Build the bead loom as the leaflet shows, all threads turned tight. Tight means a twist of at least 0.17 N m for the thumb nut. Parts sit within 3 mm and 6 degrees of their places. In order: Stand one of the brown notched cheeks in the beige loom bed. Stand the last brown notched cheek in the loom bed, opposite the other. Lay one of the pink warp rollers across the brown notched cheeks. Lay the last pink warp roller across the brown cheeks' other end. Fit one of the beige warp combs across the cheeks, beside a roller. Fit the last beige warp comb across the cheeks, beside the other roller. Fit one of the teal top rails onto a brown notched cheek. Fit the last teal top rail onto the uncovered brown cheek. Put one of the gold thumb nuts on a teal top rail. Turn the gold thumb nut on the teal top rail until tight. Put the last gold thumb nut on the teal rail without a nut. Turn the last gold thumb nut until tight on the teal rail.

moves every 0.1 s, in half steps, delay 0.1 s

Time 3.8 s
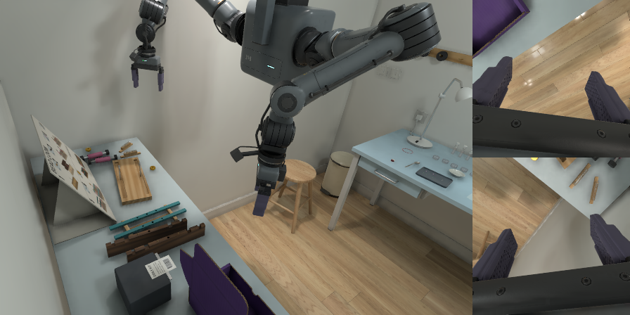C531 R418606549500600499400500510094e433496612 L528628407494600500510501599094e592514416

hold
R500494500 L500494500
R500480500e500482500 L500480500e500482500
R500466500e499464498 L500466500e500464500
R499460498e499458498 L499460498e498458499
R500466500e498464499 L502466499e498462499
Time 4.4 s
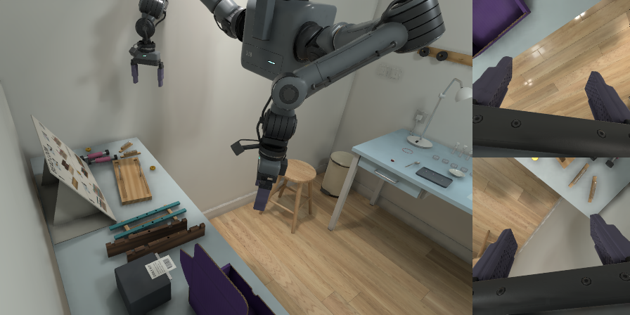C531 R418600549500600499400500510094e433492612 L528622407493600500510501599094e592510416

R500478500e498476499 L501478502e498476499
hold
L500500500
hold
hold
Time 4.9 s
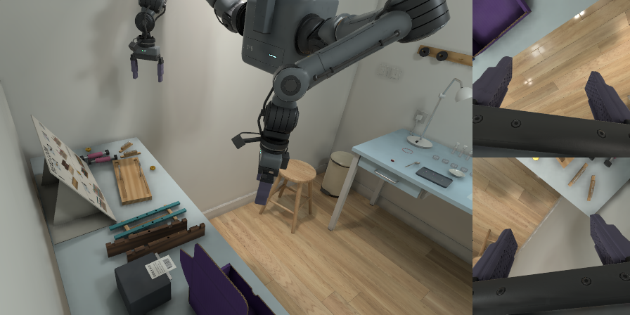C531 R418596549500600499400500510094e433487612 L528619407494600500510501599094e592504416

hold
B498501496
B490505483
B480511466
B472516451
B468519444
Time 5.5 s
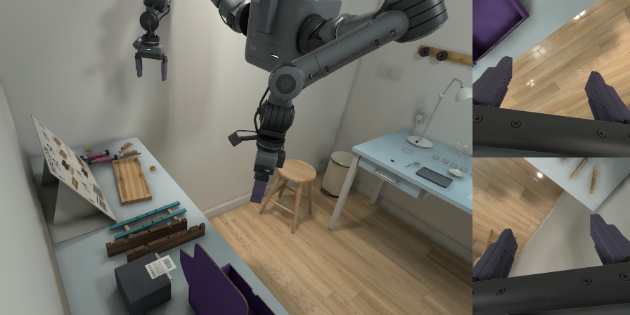C531 R422596557500600499401500515094e441486619 L525619409494600500516501599094e589504415

B468519444
B472516452
B481511467
B492505485
B500502492
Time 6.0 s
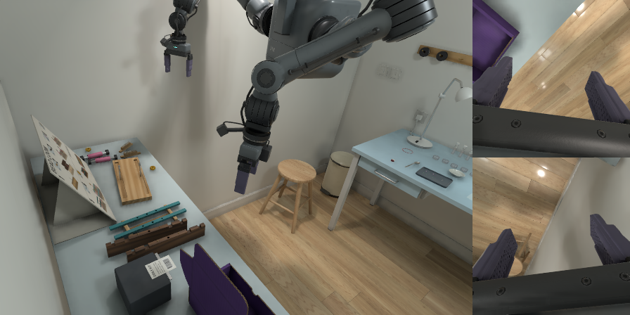C531 R444596581500600499406500533094e474487638 L518619417494600502534501594094e581504410

B504504484
B506508469
B507513456
R500500500 B508516445
B510518437
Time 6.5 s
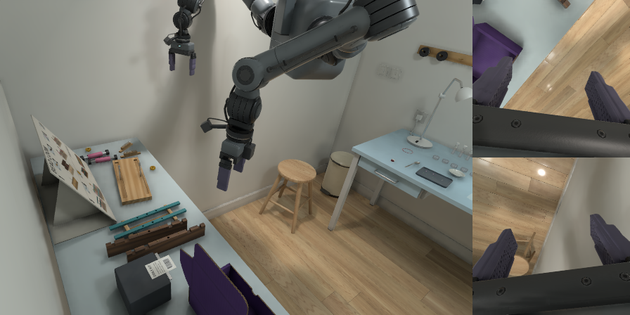C531 R447596589499600499409500542094e482487643 L505619418494600502543501591094e568504406

B511519431
B511520429
B511520429
B511519431
B510517436
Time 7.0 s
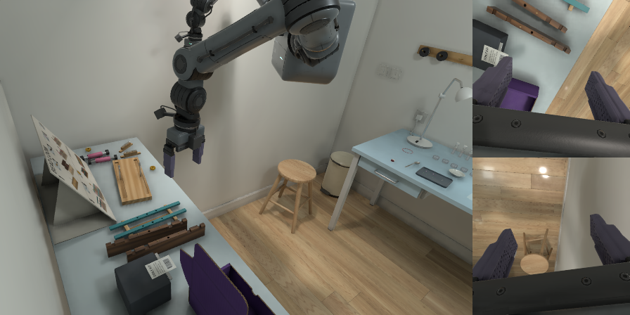C531 R459596607499600499423500564094e507487651 L470619428495600504565501576094e527504399

B509515444
B507513455
B505510467
B503506480
B501502492
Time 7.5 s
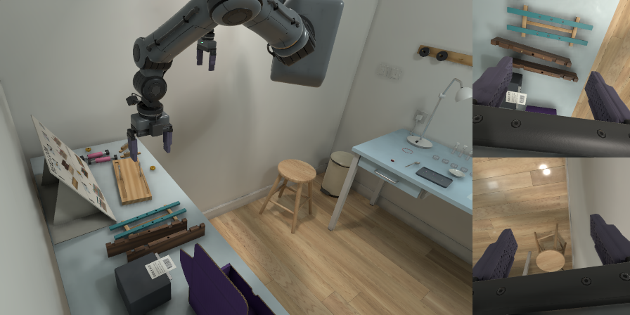C531 R471596619499600499438500578094e526487652 L446619441496600504579501562094e496504402

hold
hold
hold
hold
R500500500500454500460e501514510 L503508497501494504460
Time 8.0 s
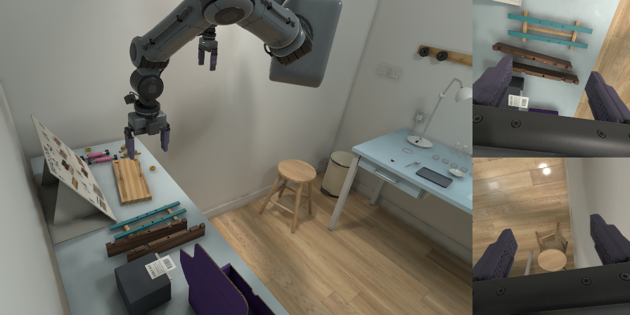C531 R472596620499600500439500579094e528487652 L444619442496600505579501561094e494504402

R500500500500408500460 L508518493502486508460
R502500499502394501460e501506504 L514530490501478510460
R500500500502392501500e502508506 L515536489502472514500
R500500500500392500500 L519538486503470516460
R500500500500392500460 L519538486503468516460
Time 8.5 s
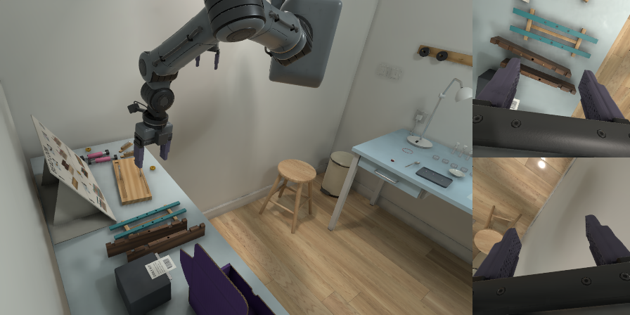C531 R472596620499600500400499504076e528489653 L448626440485599505566506575069e500511397

R498500501502392501469e497486490 L518540484503468516469
R501502502502402501500 L520540483503468516500
R502508501498446501500 L521540485503468518500e541546477
R503514503494494502500 L518540484503468518500e537538483
R506524505490520503500 L518538484503470516500
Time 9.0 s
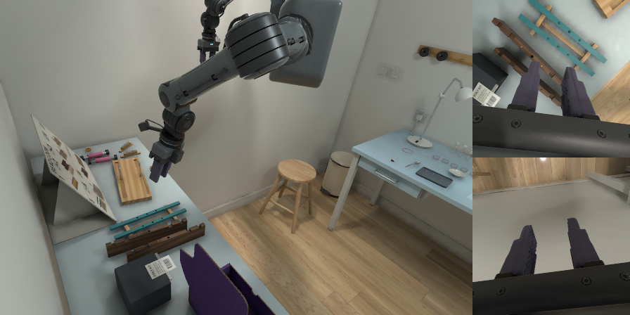C531 R472598620498600498424498435038e528486652 L453637435469595500538512592031e511524388

R506530507487530506500 L519538486503470516500
R507534508485532507500e526530532 L518540484503468516500
R507534508487534506500 L520540483503468516500
R505532509487534506500 L520540483501468516500
R505534509485534507500 L520538482501468518500
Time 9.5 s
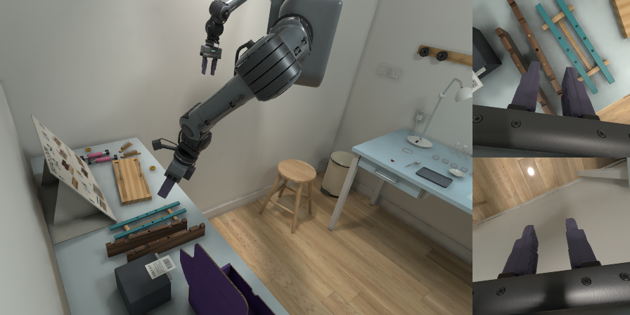C531 R474606622491599488409487460038e534494659 L458648431456589491507514599031e517532386

R505534511485534507500 L522538483503470518500
R504534507485532507500 L521538481503470516500
R507534508487532506500 L520538483503468516500
R505532511487534506500 L522538483503468516500
R505532511487534506500 L521538481503468518500
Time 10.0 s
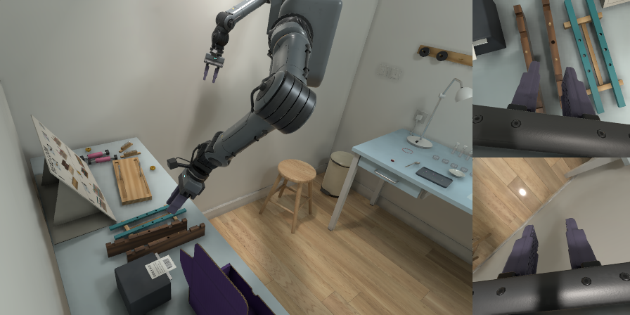C531 R475616625480596479403478493038e543506668 L464659426448582478474510596031e527547385

R505534509487532506500 L521538481503468518500
R505534509485532507500 L520536483503470516500
R505532511485534507500 L516532485502474514500
R505532511487534506500 L513524488502480512500
R503532511487532506500e551556510 L508516491500486508500
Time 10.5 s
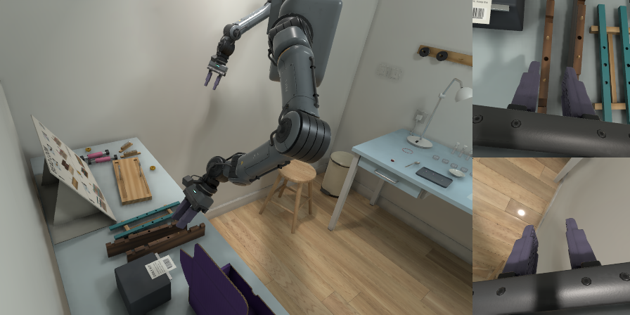C531 R477625628467591475408474528038e555519673 L470669422445575465448502585031e541567390

R503534511487532506500 L505508494499492504500
R505534511485534507500
R505532511485534507500
R505532511487532506500
R504532513487532506500
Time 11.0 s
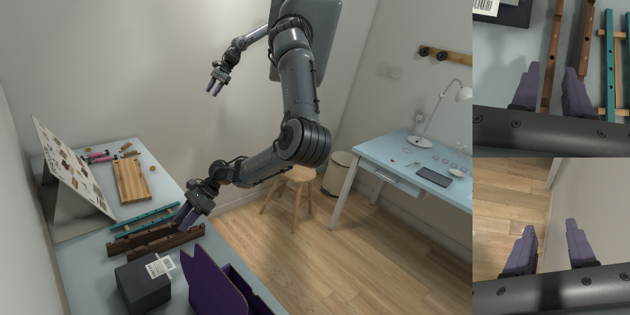C531 R478634631454585475423476559038e568534674 L471670421444574462444500583031e544572393

R506532513487532506500
R503528511489528505500
R502522508491524505500
R503520510493522504500e511514495
R505524509491524505500
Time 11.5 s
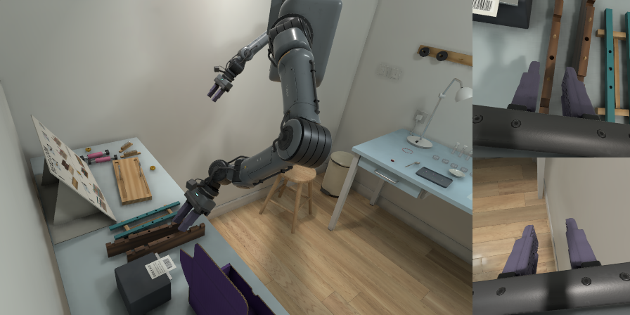C531 R479642634444580481443480580038e571538674 L471670421444574462444500583031e544572393

R505530509487528506500
R506534513485532507500e549566477
R504532513485534507500e546564473
R508532512487534506500e542556473
R507534515487532506500
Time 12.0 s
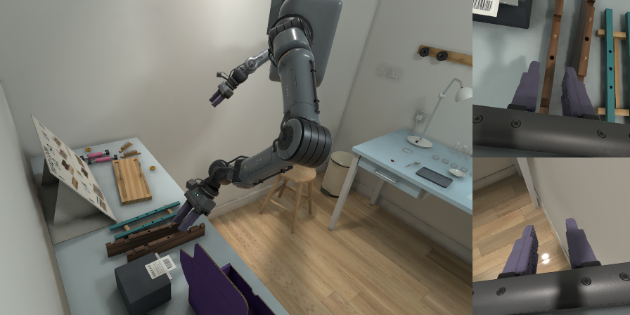C531 R480650637435575489470489595038e584554669 L471670421444574462444500583031e544572393

R507534515487532506500
R506530513487530506500
R505524511491524505500
R505516509492518502500
R501508504496510501500
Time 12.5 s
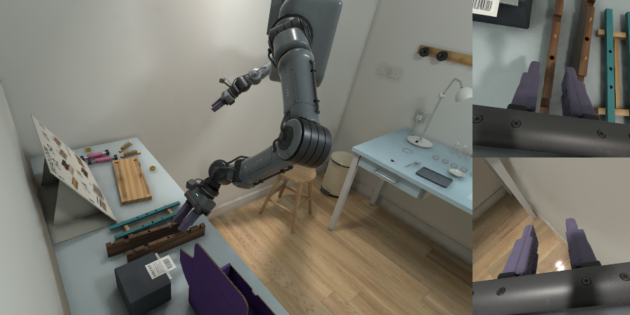C531 R482658641430571499497499600038e592567661 L471670421444574462444500583031e544572393

hold
R500500500
hold
hold
L493510496
L484522488
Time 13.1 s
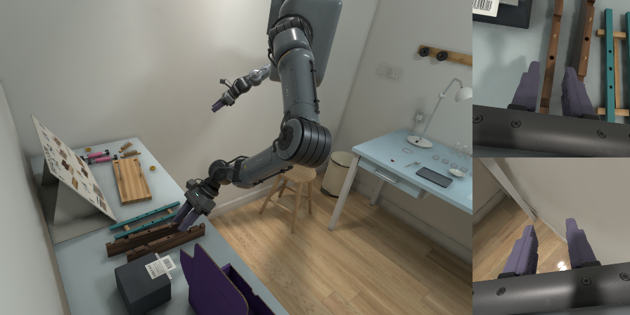C531 R482659641430571500500500600038e593569660 L471670421444574462444500583031e544572393

L474532483
L469538480
L471538481
L478530484
L484522488
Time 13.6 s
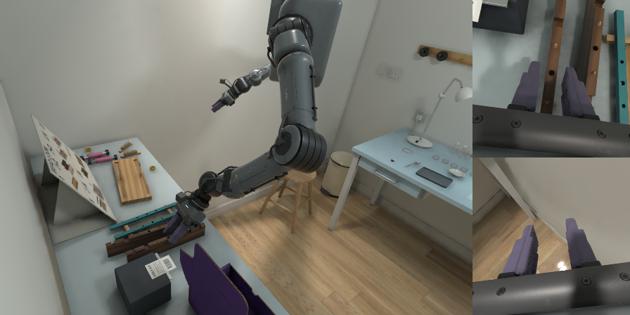C531 R482659641430571500500500600038e593569660 L464680416444574462444500583031e543578396

L487516491
L493510496
L498504499
hold
L500500500500500500470
hold
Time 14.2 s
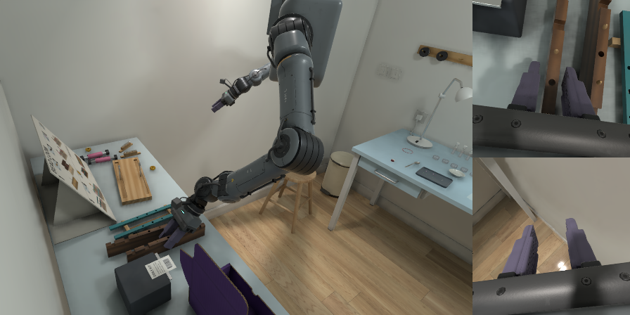C531 R482659641430571500500500600038e593569660 L461683414444574462444500583031e543580398

hold
hold
hold
hold
L500478500
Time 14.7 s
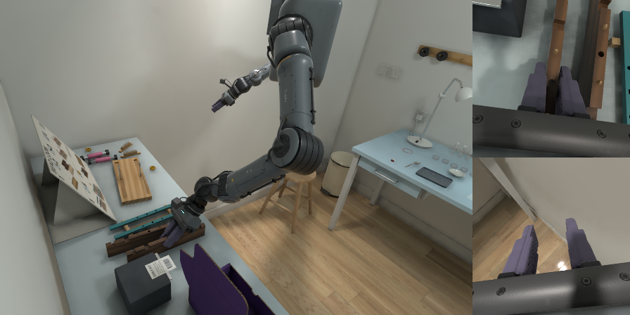C531 R482659641430571500500500600038e593568660 L461683414444574462444500583018e543580398

L498452501
L494426502500502500500
L489410512500506500500
L474420531500518500500e479438471
L459442550500530500500
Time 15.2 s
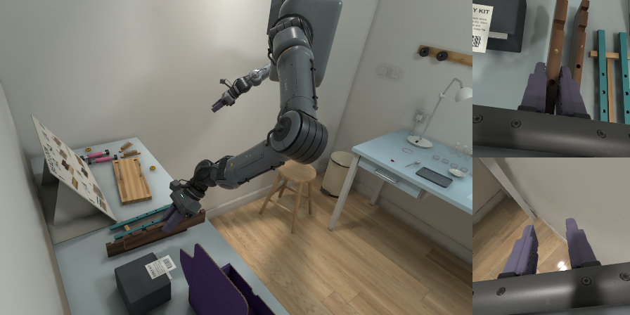C531 R482659641430571500500500600038e593568660 L459666416443574464447500585018e540568391

L452466563500534500500
L446480564500536500500
L449488566500536500500
L450488563500536500500
L450488563502536499500
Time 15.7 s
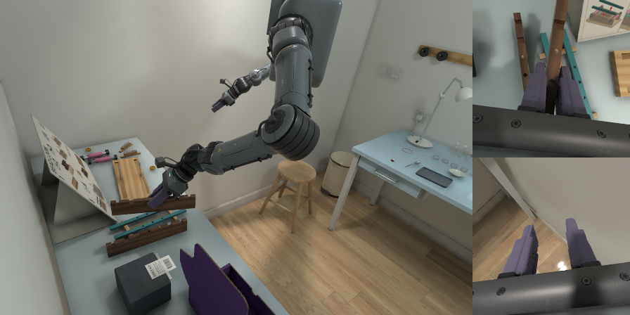C531 R482659641430571500500500600038e593569660 L446658433434574485478501598018e535565389

L450488563502536499500
L452488563500536500500
L453490564500536500500
L453492564501536502500
L453494564502536499500
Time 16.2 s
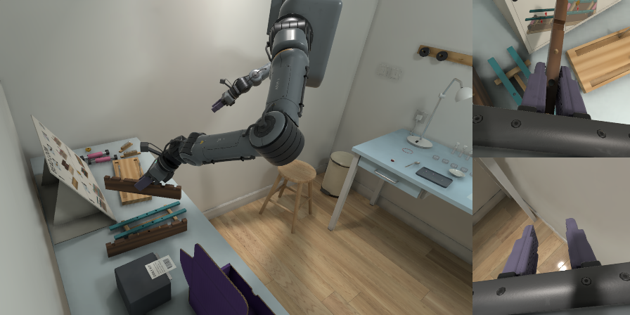C531 R482659641430571500500500600038e593569660 L432655451433574508513501599018e529571393

L454494562502536499500
L452494563500536500500
L455498564500536500500
L455498564500536500500
L454498562500536500500
